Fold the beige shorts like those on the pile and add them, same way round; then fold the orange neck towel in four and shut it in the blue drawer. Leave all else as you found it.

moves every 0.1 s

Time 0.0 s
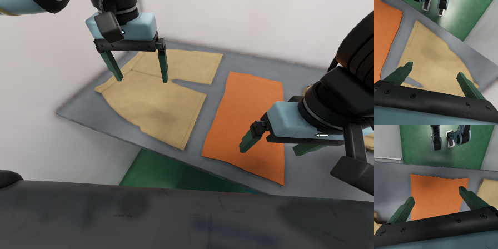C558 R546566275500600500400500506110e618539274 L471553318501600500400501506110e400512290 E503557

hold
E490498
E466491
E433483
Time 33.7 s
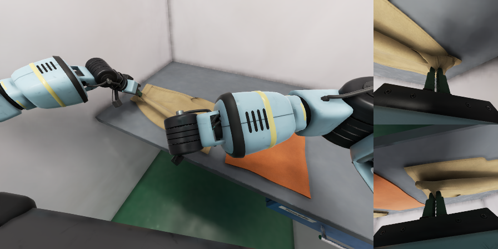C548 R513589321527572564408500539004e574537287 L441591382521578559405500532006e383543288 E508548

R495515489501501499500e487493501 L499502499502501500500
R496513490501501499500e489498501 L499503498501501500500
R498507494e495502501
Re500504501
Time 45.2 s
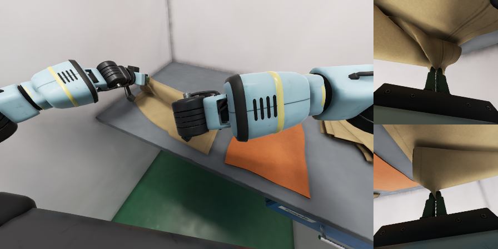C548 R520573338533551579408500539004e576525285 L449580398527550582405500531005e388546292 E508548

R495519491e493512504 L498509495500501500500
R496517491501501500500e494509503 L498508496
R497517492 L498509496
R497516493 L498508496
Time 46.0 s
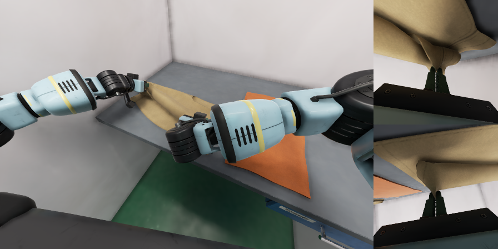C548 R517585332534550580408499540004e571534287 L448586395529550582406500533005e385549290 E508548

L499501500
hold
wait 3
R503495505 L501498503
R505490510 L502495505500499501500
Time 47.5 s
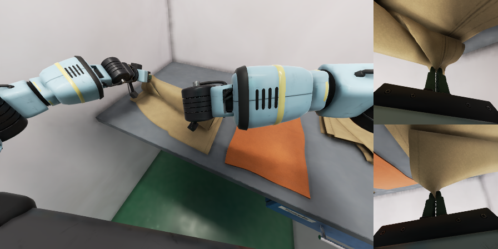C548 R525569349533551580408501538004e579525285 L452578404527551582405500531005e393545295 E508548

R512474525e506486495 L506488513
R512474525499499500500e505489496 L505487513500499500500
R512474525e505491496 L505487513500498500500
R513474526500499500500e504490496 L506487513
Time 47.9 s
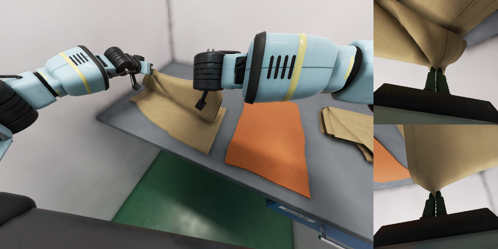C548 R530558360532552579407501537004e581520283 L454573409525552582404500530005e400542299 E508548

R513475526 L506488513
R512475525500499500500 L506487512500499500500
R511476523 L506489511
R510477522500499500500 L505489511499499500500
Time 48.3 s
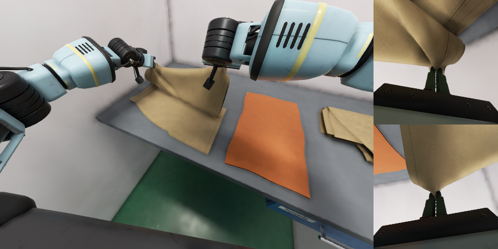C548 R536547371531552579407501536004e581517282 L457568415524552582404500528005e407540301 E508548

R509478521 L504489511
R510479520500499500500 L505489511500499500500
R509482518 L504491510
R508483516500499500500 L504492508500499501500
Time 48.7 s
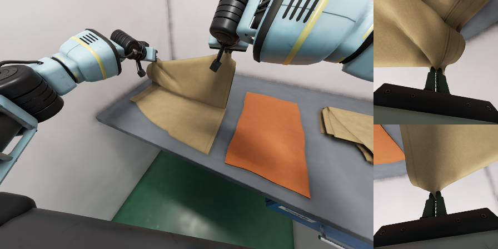C548 R540539379530553580406500535004e579516282 L459563419523553582404500528005e414538304 E508548

R507485514e492494500 L503493507
R506487512 L502494506500499500500
R504492507500500500500 L501497503
L500498501
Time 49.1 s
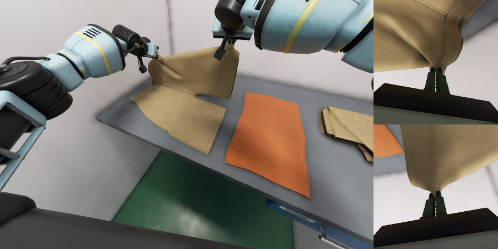C548 R542533384529553580406500534004e576514282 L460561421523553582404500527005e419537305 E508548

hold
hold
hold
hold
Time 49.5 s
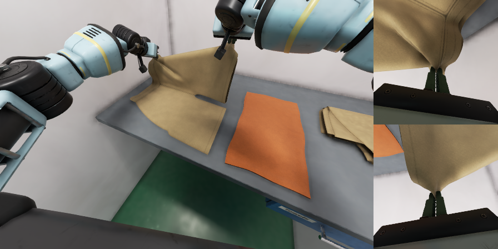C548 R542533384529553580406500534004e576514282 L460561421522553582404500527005e419537305 E508548

L499500501
hold
hold
hold
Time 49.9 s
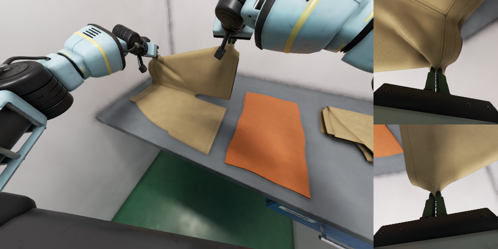C548 R542533384529553580406500534004e576514282 L460561422522553582404500527005e420537305 E508548

R499504497 L499502499
R497508493 L498504497
R496511491 L498506496
R496511491 L498506496
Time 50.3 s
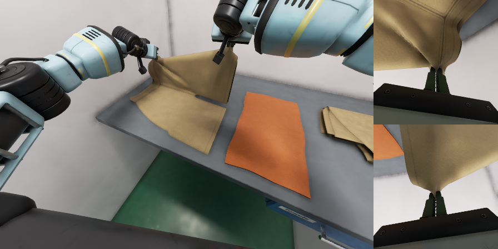C548 R541536382529553580406500534004e577515282 L460562421522553582404500526005e417538304 E508548

R496513490499501500500 L498507495499501500500
R495514489 L497508495
R494515488 L497508494
R494516488 L497509494
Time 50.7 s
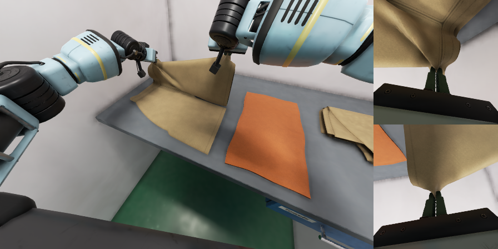C548 R539542377530553579406500535004e580517282 L459565418523554581404500527005e414539303 E508548

R494517487e505502499 L497509493500501500500
R494518486499501500500e504502499 L497509493
R493518485e502502500 L497509493
R493519484 L497510493
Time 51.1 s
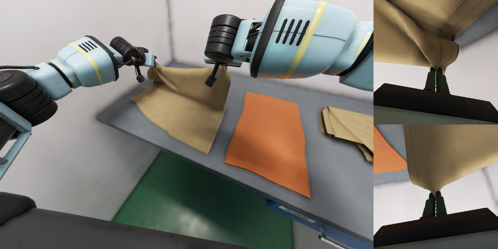C548 R536550372530554579406501535004e581518282 L457569416524554581404500528005e409541302 E508548

R493519484 L496510492499501500500
R492520483500501501500 L496510492
R491520482 L496510491
R492520483499501500500 L496510491500501500500
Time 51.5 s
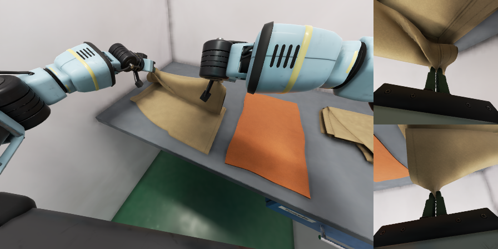C548 R533558364530554579407500536004e582521283 L456574412524554580404500529005e404542300 E508548

R492519483 L496509491
R491520481e498506502 L496510491
R491519481500501500500e496504502 L496510491499501500500
R491519481e496504502 L495510491
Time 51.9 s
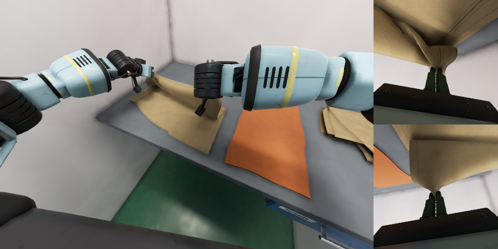C548 R529567357531554578407500537004e581524284 L454578408525555580405500530005e399544298 E508548

R491518482499501500500 L495509491
R492518482 L495509491
R492518482 L496509491500501501500
R491516482 L496509491
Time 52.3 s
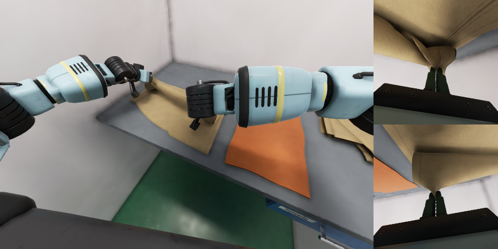C548 R525575349532555577407501538004e579527285 L452582404526555579405500531005e395546296 E508548

R492516482499501500500 L496508491499501500500
R492516483 L496507491
R493514484e494504502 L496507492
R493513484500501501500 L497507492500501500500
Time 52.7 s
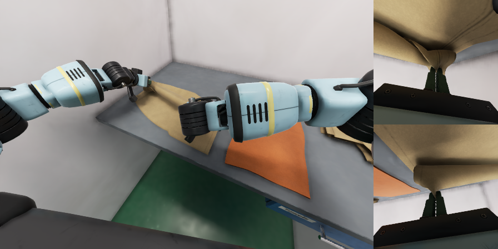C548 R522581342533555577408501539004e577531286 L450585400526556579405500532005e391547294 E508548

R493512485 L496506493
R494512486 L496506493
R495511488 L497506494
R495511488 L497505495
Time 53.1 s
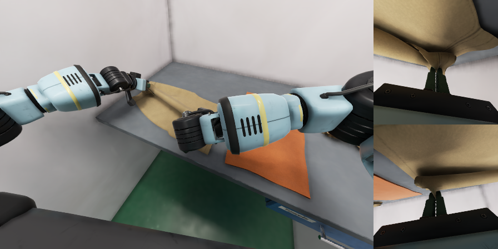C548 R519587336532556577408500539004e574534287 L449588397527556578406500533005e389548292 E508548

R495509489499501500500 L497504495
R495507491 L497503495500501500500
R498504494
L499501500
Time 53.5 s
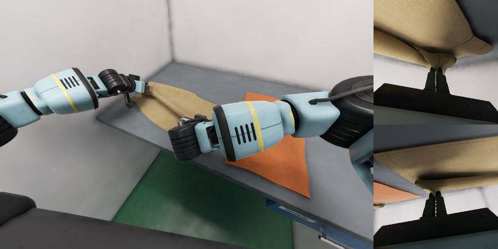C548 R517590332533556576408500540004e572536288 L448589395528556578406500534005e387549291 E508548

hold
hold
R500500500500500500540 L499500500500499500540
R500500500500500500540 L499500500500499500540
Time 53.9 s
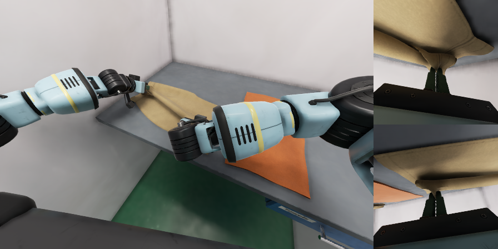C548 R517590332533556576408500540006e572536287 L448589395528556578406500534009e387549291 E508548

R500500500500500500540 L499500501500500501540
R500499500500500500539 L500500501500500501537
L501500500500500500500
hold
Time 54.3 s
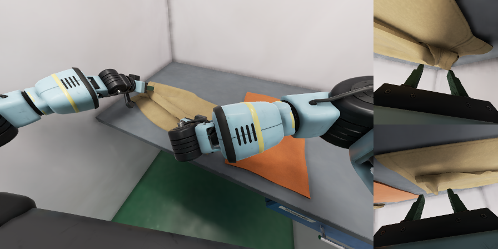C548 R517590332533556576408500540059e573536287 L448589396527556578406500533060e387549291 E508548

hold
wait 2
R500498500 L499498499
R499497499 L499496498
R499496498e497495500 L499495498
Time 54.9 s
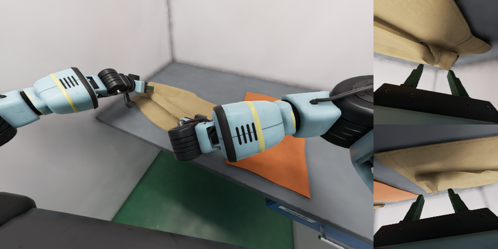C548 R517589332533556576408500540059e573536287 L448589395528556578406500533060e386548291 E508548

R499495497 L499495498
R499495498 L499495498
R499495498 L500495498
L500498499
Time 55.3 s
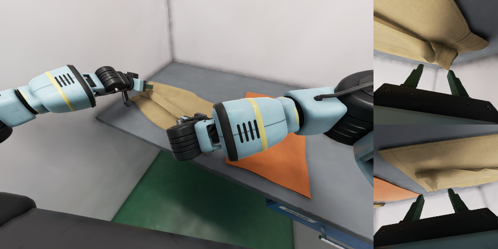C548 R517586331533556576408500540059e572534287 L447586394528556578406500534060e385547290 E508548

hold
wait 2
R500500500
hold
R499499500499500500540 L500500499499500500540
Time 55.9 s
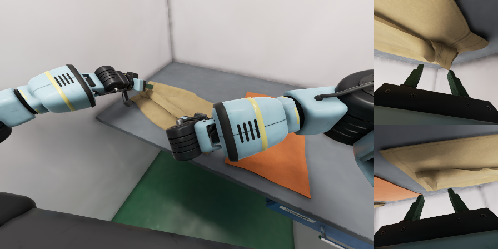C548 R517586331533556576408500540059e572534287 L447586394528556578406500533060e385547290 E508548

R497498501496501502540 L499498498496500501540e502491502
R495497502494501503540 L498497497494499502540
R494497502493502504536 L499496497493499502530
R492497502491502505500 L499498495492500503500
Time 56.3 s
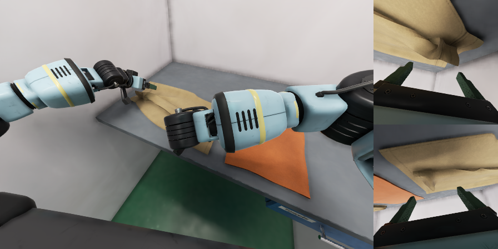C548 R514586331531565570409499542109e572534287 L447585393525563573405500533110e386544291 E508548

R491496502490502505500 L499495495491500503500
R491496502489502506500 L498495495490499503500
R490496502489502506500 L497495495489499503500
R490496503488502506500 L497496494488499504500
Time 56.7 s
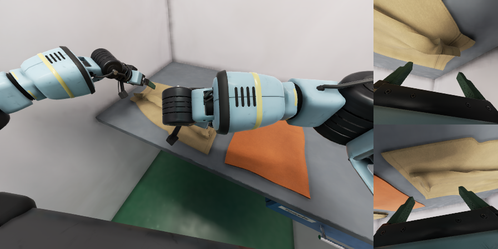C548 R510584332527577557410499545109e571534288 L446583391522575563405501532110e389540293 E508548

R489497503487502507500 L497496494488499504500
R489497502487503507500e493501501 L497497494488499504500
R488497502487503507500e491499501 L498497493488499504500
R488498502487502507500 L497498493487499504500
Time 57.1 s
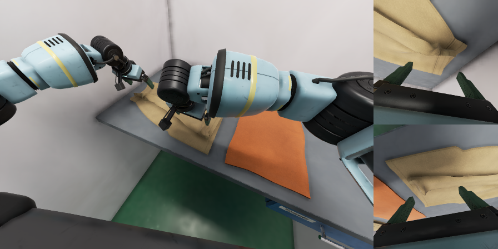C548 R505582333520590539412498548109e568535288 L445582388516586548405501530110e394537295 E508548

R488499502487502507500 L497499493487499504500
R489500502488503507500 L498499493488498504500
R489500502488503507500 L498500493489498504500
R490501502488502506500 L497501493489499504500
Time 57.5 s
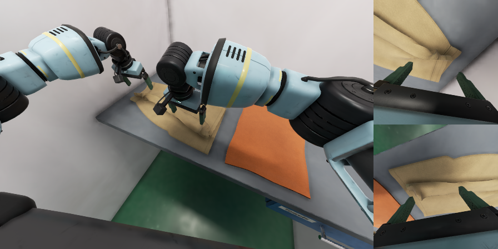C548 R500582334511597521415499552109e563537288 L444582385510594533404501528110e400534299 E508548

R490501502489502506500 L497501494489499503500
R490501502490502506500 L497501494490499503500
R491501501491502505500 L498501495491500503500
R493501501492502504500 L498501496492500503500
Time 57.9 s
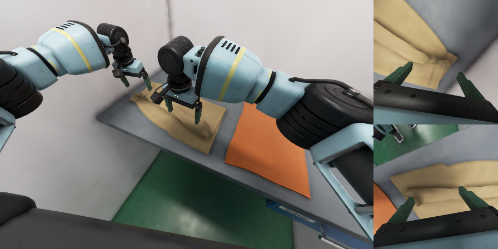C548 R496583335504600506416500554109e558539289 L442582382506598519404500528110e407533301 E508548

R493501501493501504500 L499501496493499502500
R495501501495501503500 L499501497495499502500
hold
hold
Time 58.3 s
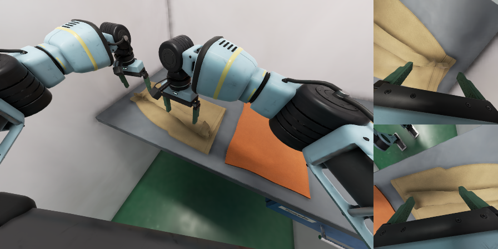C548 R495583335501600500417500555109e555540289 L442583381504599513404500527110e411533303 E508548

R500500500500500500500
hold
L500500500
B503498500
B513493500
B526485500
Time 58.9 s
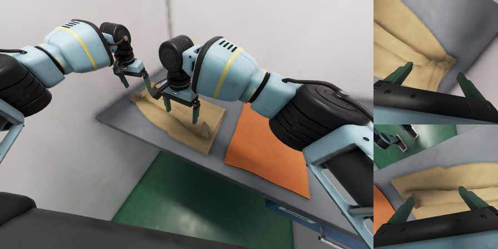C548 R495583335501600501417500555109e555540290 L442582382504599514404500527110e412533304 E508548

B538477500
B544473500
B545473500
B538477500
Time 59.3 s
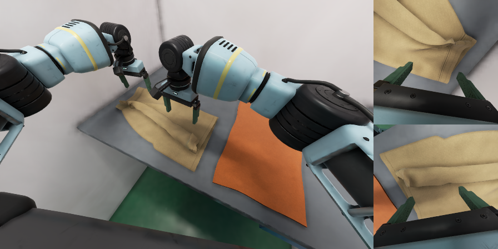C548 R495583335500600500417500555109e554540288 L442583381504599513404500527110e411533302 E508548

B527484500
B513493500
R498498497
hold
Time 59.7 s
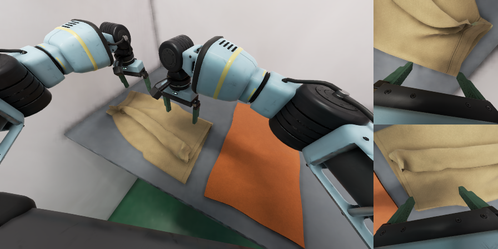C548 R495583335500600500417500555109e554540288 L442583381503599513404500527110e411533302 E508548

hold
hold
hold
hold
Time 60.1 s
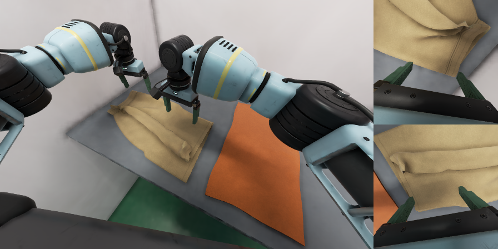C548 R495583335501600500417500555109e555540288 L442583381504599513404500527110e411533302 E508548

hold
R498506499500501500500 L502506495499501500500
R497514499 L505514490498502501500
R495520498500502500500 L506520486497502501500
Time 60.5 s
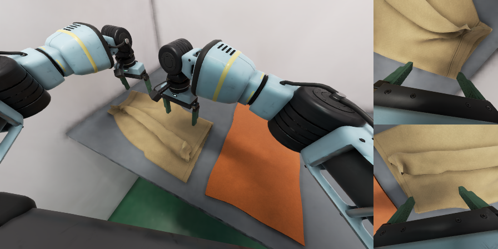C548 R494586335501600500417500556109e554541289 L443585379503599512404500528110e410534302 E508548

R494521498500503500500 L506522484497502501500
R493523497500503500500 L507523483497503501500
R493523497500502501500 L507523483497503501500
R495520498500502501500 L507521485497502501500
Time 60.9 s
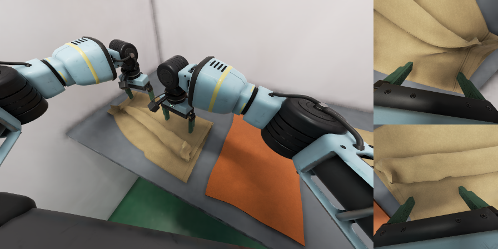C548 R491595333500600500420500559109e553547288 L446595372502600507405500532110e406538301 E508548

R496515498 L505516488498502500500
R496509496500501500500 L501509490498501500500
R496503494 L498503492
R497500492 L497500492
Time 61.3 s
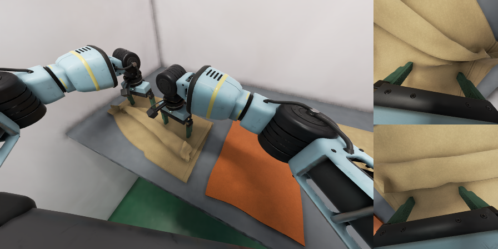C548 R490600332500600500421500561109e553550288 L447600368502600505406500533110e404540300 E508548

R497500491 L496500492
R496500491 L495500491
R495500490e502498500 L495499490
R495500488 L495499489
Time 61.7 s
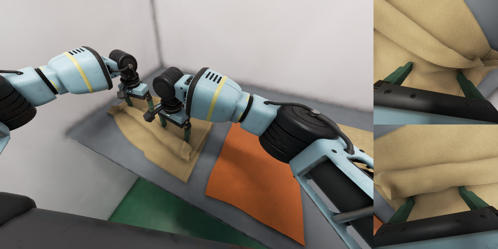C548 R488600328500600500421500561109e553550288 L445600364502600505406500533110e399540298 E508548

R495499487 L495500488
R494500487 L494501488
R494500487 L494500487
R494500486 L494500487
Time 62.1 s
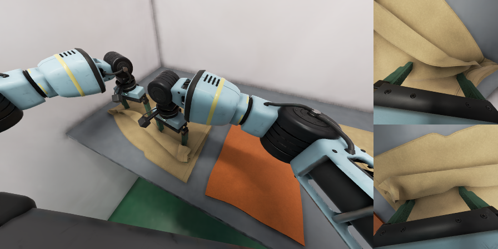C548 R485600322500600500421500561109e554550288 L443600359502600505406500533110e394540295 E508548

R494500485 L493500486
R493500485 L493500485
R493500486 L493500486
R496500491 L496500492
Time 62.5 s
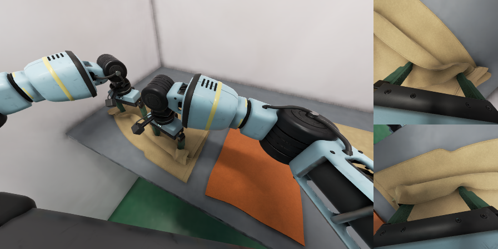C548 R483600316500600500421500561109e554552288 L440600352502600505406500533110e388540292 E508548

hold
hold
L500500500
hold
hold
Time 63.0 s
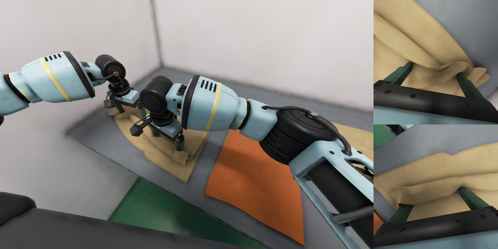C548 R482600315500600500421500561109e554552288 L439600352502600505406500533110e387540291 E508548

L500500499
hold
L500500499
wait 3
R497499494 L497500495
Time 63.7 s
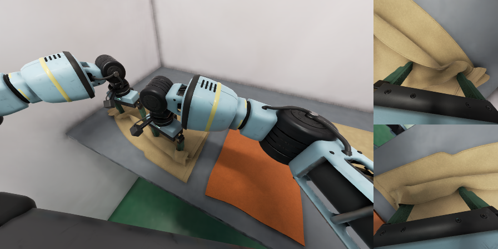C548 R482600315500600500421500561109e554552288 L439600351502600505406500533110e387540291 E508548

R494499487 L494499489501500500500
R492499484 L492499486
R493499484e498498500 L493499485e487496490
R494500485 L494499486
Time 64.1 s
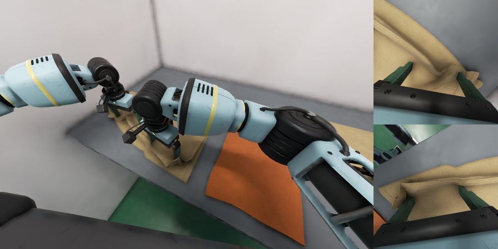C548 R479599309500600500421500561109e553552288 L436599345502600506406500533110e382539287 E508548

R494500485 L494499486
R493500486 L493500486
R493499486 L493499487
R495499487 L493499487
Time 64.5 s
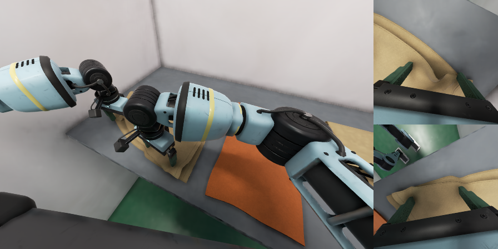C548 R477599303500600500421500561109e552552288 L433599340502600506406500533110e377539283 E508548

R495499487 L495499488
R495499488 L495499489
R495500489 L495499490
R495500490 L495499490
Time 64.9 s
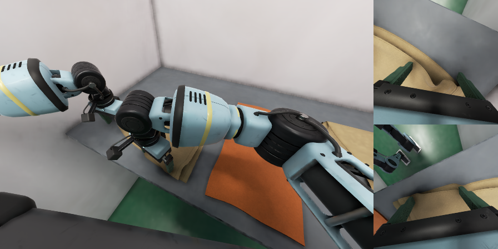C548 R474599298500600500421500561109e550553287 L431598335502600506406500533110e374539280 E508548

R496500491 L496499491
R497499492 L496500492
R497499493 L497500493
R498500496
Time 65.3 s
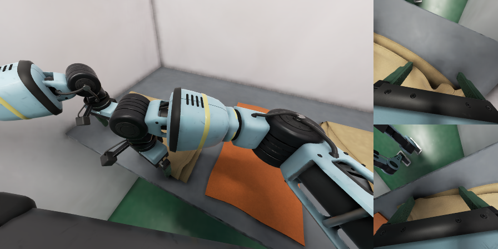C548 R473598294500600500421500561109e549553287 L430598332502600506406500533110e371539277 E508548

hold
L500500500
hold
R500499500500500500460 L500499500500499499460
R502495501500501500460 L501496500499493498460
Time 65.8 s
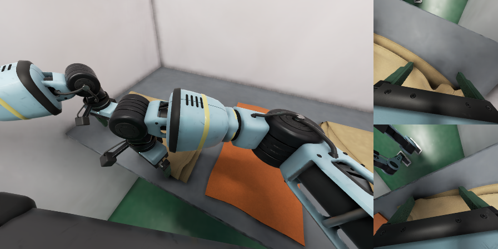C548 R473598294500600500421500561109e549553287 L430598332502600506405500533100e371539277 E508548

R505491502500502500460 L502493500497487496460
R507489503500502500464e507491502 L503491501497484496500
R508488503501502500500 L503491501497483496500
R510487504501503500500 L504490501497483496500
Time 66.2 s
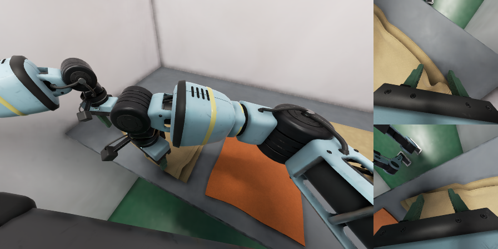C548 R476594295500600501422500563059e551550288 L431594332507600502401506511060e371538277 E508548

R511487505500503500500 L505489501497483495500e500494500
R513486506500503499500e510484502 L506489501497483495500
R514486506500504499500e514479501 L507489501497483496500
R516486507500504500500e516483501 L509489501497483496500
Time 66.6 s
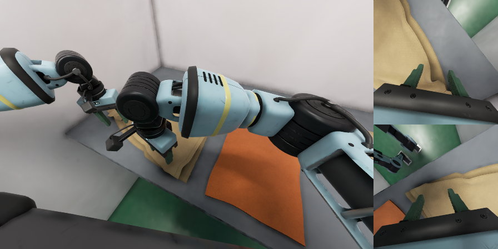C548 R481588298501600501426500567059e556544289 L433590332513599500402513485060e372536277 E508548

R519486508500504500500 L511489501497483496500
R522487510500504499500 L512489501497483496500
R523486511500504499500 L514487502498483496500
R526488512500504500500e523488498 L516489501498484495500
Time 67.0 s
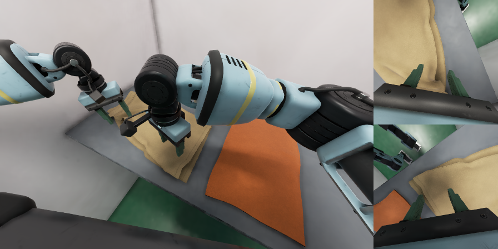C548 R490582302501600501430500571059e564540289 L438584333519598500410518460060e373535278 E508548

R529488514500505500500e525482497 L518490501497484495500
R531489515500505499500e525484496 L521490501497483496500
R532491515500504499500e526490495 L523491501497483496500
R535492517501504500500 L525491501497483495500
